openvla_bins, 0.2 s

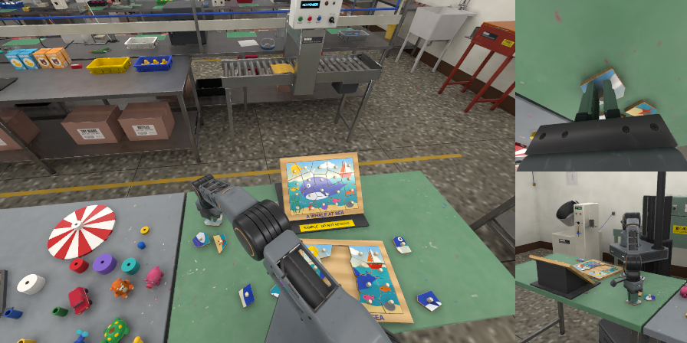R -177 180 855, 0 68 73, 92 28 -26, 11. Base. Camera 776, 0 -68 -74

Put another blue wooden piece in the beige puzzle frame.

129 121 120 128 128 128 0 128 128 128
